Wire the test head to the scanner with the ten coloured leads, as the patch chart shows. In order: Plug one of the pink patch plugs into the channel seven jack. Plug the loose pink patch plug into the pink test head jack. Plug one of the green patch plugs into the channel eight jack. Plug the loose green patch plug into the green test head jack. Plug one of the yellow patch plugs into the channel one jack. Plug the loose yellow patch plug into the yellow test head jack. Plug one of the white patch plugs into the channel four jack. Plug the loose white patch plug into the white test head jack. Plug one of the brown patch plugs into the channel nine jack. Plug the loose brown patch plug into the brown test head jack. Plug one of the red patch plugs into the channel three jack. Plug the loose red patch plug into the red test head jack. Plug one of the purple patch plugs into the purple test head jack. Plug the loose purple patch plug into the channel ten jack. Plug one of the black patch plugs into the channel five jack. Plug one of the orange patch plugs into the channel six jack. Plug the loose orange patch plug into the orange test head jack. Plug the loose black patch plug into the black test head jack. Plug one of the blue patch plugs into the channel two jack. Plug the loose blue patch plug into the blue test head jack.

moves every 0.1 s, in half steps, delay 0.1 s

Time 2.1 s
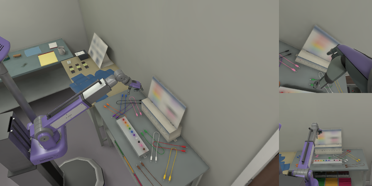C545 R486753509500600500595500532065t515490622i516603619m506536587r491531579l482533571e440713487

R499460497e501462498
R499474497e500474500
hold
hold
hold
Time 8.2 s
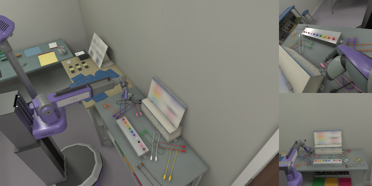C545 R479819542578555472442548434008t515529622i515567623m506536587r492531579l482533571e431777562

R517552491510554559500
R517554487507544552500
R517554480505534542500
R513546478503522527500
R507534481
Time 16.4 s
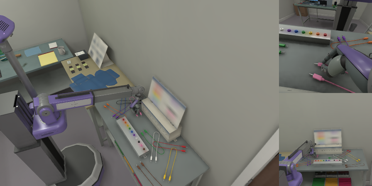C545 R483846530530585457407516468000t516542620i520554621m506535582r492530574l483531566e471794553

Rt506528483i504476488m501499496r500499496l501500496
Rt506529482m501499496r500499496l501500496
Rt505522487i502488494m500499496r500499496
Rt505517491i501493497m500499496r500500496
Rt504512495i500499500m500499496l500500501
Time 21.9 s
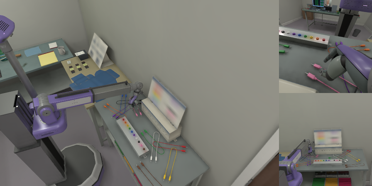C545 R480838535529586458410510458009t515528622i515567623m506537587r492531578l482532570e467789559

R508512475
R509518473
R509522477502500501500
R504520486
R500514493
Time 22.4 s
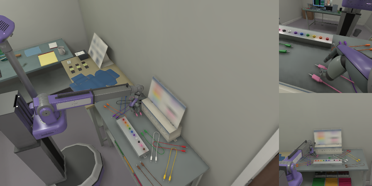C545 R482842530529586458410510458009t515528622i515567623m506537587r492531578l482532570e469793555

hold
R499500497
hold
hold
R498500499
R498502499
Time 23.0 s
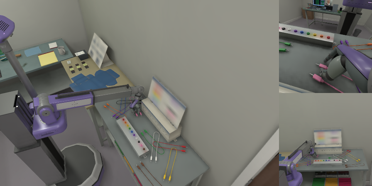C545 R482844529529586458410510458009t515528622i515567623m506537587r492531578l482532570e470795554

R498504499501500498500
R498504499
R499504497
R499504497
R499502497
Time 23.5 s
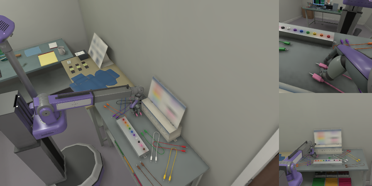C545 R483846529529586458410511459009t515528622i515567623m506537587r492531578l482532570e469796554

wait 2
Rt500503500i500496499
R498496499t500504500i501494499
Rt500504500i500497499
Rt500504500i500501500
R499500497t500504500i500503501
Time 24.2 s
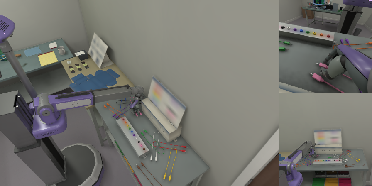C545 R482846529529586458410511458002t515532622i516562622m506537587r492531578l482532570e470796554

Rt500504500i500503501
Rt500504500i499507501
Rt500504500
Rt500504500
R498498499t500504500
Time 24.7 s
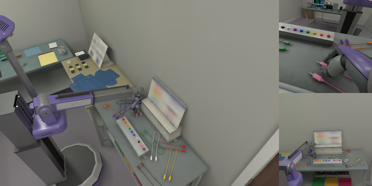C545 R483846529529586458410511458000t515538622i515568623m506537587r492531578l482532570e470796554

Rt500504500i500502500
hold
Rt500504500
Rt500501499i500498500
Rt500504498i500494500m500498497r500499497l501500498
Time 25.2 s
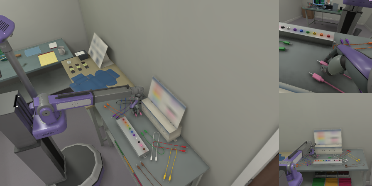C545 R482846529529586458410511458000t516540622i515570623m506537587r492531578l482532570e470796554

Rm500498496r500499496l501499497
Rm500498496r500499496l501499496
Rt501512495i502489498m501498496r500499496l501499497
Rt502518491i503482495m501498496r500499496l502500496
Rt502519491i503481495m500498496r500499496l502500496
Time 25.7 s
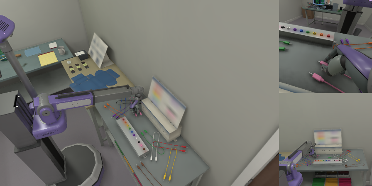C545 R482846529529586458410511459000t516542621i515565623m506536584r492530574l482531566e470796554

Rt502519491i503481495m500498496r500499496l501500496
Rm500498496r500499496l501499496
Rt502520490i503480494m500499496r500499496l500500497
Rm500499496r500499496l500500497
R499492497t502522490i503478494m500499496r500500496
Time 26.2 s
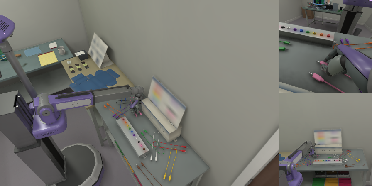C545 R483846529529586458410511459000t516543621i517564623m506535580r492528568l483530560e470796554

R499484497i503478493m501499496l500500498
R499470497t502522489i502476492m501499496r500500497
R498454499i502476492m501499496
R498432496501500498500t503523488m500499496r499501498
R498412496502498497500i504475492m500499496
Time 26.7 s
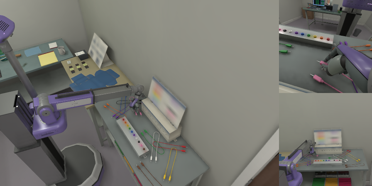C545 R483841529530586459410511458000t516543621i515564622m507535577r492528565l483531557e470791554

R497396494507494492500
R498382492510488490500t504524487i504473491m500499496r500500498
R496374491514484487500
R498374492514480487500m500499497
R496374491514476487500m500499497
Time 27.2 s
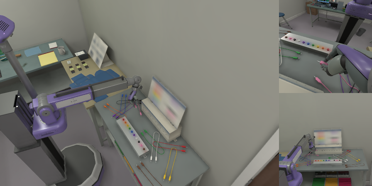C545 R482812529539587469415522452000t516543621i515564622m507533572r492529564l483531556e463766550

R497376489512474486500
R497374489512472486500
R499376490511470485500
R497378489508468486500
R497378489508468486500
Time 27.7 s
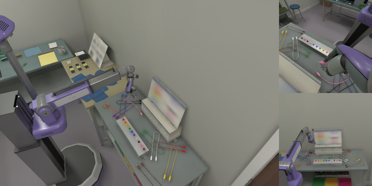C545 R483780527554584490432536437000t516543621i515564622m507533570r492529564l483531556e451736543

R499378490506468485500
R499378490505468484500
R499376490502466485500
R499380490500468484500
R501378491498470483500
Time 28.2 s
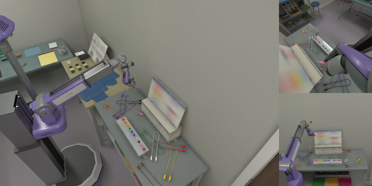C545 R483753526563577509454546424000t516543621i515564622m507533570r492529564l483531556e440711536

R500378493498472483500
R500376493497474482500
R500376493497476482500
R500380493496478484500
R500388493497482485500
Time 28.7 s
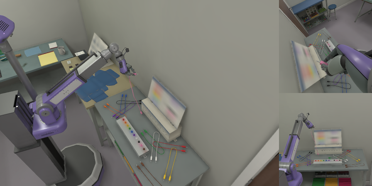C545 R483718525570567524483549414000t516543621i516564623m507533570r492529564l483531556e431688530

R500406493496488486500
R501422494497492489500
R500442496501494491500
R500462496501498494500
R499480497
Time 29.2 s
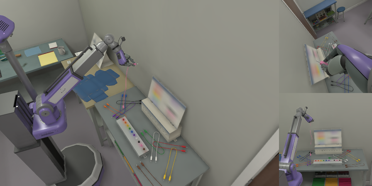C545 R483698525573561530496548412000t516543621i516564623m507533570r492529564l483531556e426671527

hold
hold
hold
hold
hold
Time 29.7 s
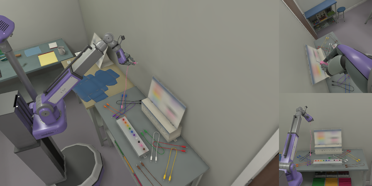C545 R483697525574561530496548412000t516543621i516564623m507533570r492529564l483531556e426670527

hold
hold
hold
hold
R497508498500498500500t503522488i504476492
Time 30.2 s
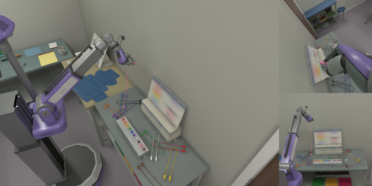C545 R483697525574561530496548412000t516543621i516564623m507533570r492529564l483531556e426670527

R496520500497496501500t503521490i504477493
R495534504496494502500t503519490i503478493
R494546506496494502500t503519491i501479494
R495562504494492503500t503518491
R498572499492490502500i502480494
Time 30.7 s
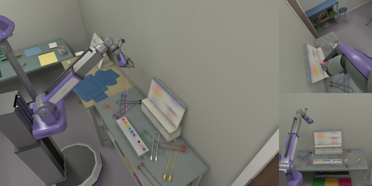C545 R482705526572562531499546411000t516544621i516565623m507533570r492529564l483531556e425676528

R503578495491488504500t503517492
R506580490491488504500
R510584483489488503500
R515588474487486502500t504517492i502481495
R521596464485484503500
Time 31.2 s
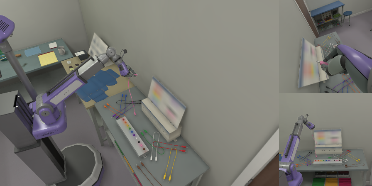C545 R484726524567567532507537408000t516543621i517565623m507533570r492529564l483531556e425693526

R528604456485482503500
R532610449483482502500
R534610446481480501500
R535608444480480502500
R536604447480480502500
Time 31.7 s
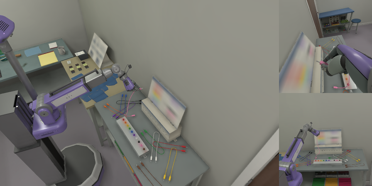C545 R492753513560573532522524405000t517543621i517565623m507533570r492529564l483531556e429717517

R537606445480480502500
R537608445480478502500
R537608445482480503500
R537608445484480504500
R537608445484482504500
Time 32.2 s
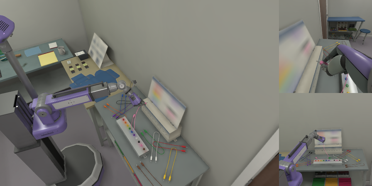C545 R501781500553579530539509408000t517543621i517565623m507533570r492529564l483531556e435741505

R537608445485484503500
R537606445486486504500
R538606446487488506500
R539608449491490508500
R539608456492494509500
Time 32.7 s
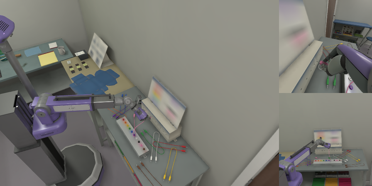C545 R510809486545585527551500414000t517543621i517565623m507533570r492529564l483531556e444764494

R538594471494496506500
R537580489
R527552502
R518534506
R506512506
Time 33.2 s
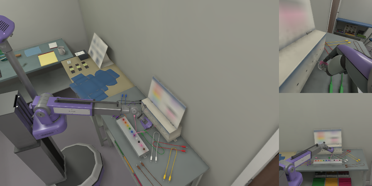C545 R519829482541588525553500415000t517543621i517565623m507533570r492529564l483531556e455782489

hold
hold
hold
hold
hold
